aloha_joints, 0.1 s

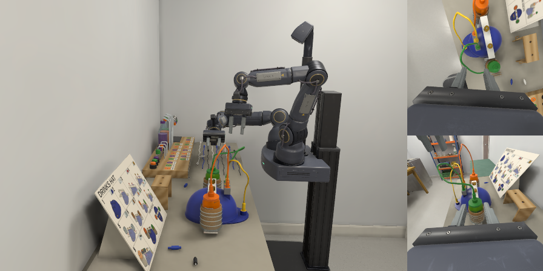R joints 10 89 74 90 -69 24 -25, 452 260 230, 1 95 -31, 100 -1 0, 40. L joints -55 -11 -58 103 -46 80 76, 351 418 341, 8 27 -96, 95 -31 -1, 40. Torso joints 528. Base. Camera 427 1903 648, 4 -98 -22, -100 -5 2
[-0.965, -0.200, -1.004, 1.795, -0.799, 1.392, 1.325, 0.36, 0.177, 1.561, 1.289, 1.564, -1.208, 0.415, -0.443, 0.37, 0.528, 0.000, 0.000, 0.000]

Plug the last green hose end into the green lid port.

[-0.964, -0.197, -1.008, 1.792, -0.796, 1.390, 1.320, 0.36, 0.198, 1.550, 1.303, 1.580, -1.193, 0.431, -0.454, 0.37, 0.527, 0.000, 0.000, 0.000]
